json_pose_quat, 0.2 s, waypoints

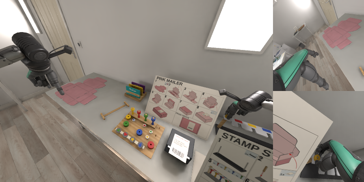R 562 -466 128, 1 1 -100, 77 -64 0, 14, tips 10 33 123, 24 61 125, 6 63 125, -10 43 56, -22 42 50. L 427 452 327, 1 0 -100, -42 -91 -1, 96, tips 15 12 123, 24 -106 124, 6 -107 125, -10 -40 66, -21 -39 59. Base. Head 9 31. Camera 120 14 573, 80 13 -58, 15 -99 -1
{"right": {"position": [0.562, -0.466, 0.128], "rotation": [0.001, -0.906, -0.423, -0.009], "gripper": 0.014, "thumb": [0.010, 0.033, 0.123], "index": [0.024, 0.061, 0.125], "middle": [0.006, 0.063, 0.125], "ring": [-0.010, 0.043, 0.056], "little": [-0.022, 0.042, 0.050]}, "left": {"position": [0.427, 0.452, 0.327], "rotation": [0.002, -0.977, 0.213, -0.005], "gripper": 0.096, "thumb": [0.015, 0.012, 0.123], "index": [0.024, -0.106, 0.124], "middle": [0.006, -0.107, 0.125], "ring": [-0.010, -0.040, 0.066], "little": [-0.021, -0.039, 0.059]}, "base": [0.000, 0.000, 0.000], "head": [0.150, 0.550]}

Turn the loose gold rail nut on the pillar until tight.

{"right": {"position": [0.561, -0.467, 0.128], "rotation": [0.001, -0.925, -0.379, -0.009], "gripper": 0.000, "thumb": [0.023, 0.065, 0.108], "index": [0.021, 0.046, 0.119], "middle": [0.005, 0.047, 0.117], "ring": [-0.010, 0.044, 0.055]}, "left": {"thumb": [0.016, 0.012, 0.123], "middle": [0.005, -0.106, 0.125]}, "head": [0.148, 0.550]}
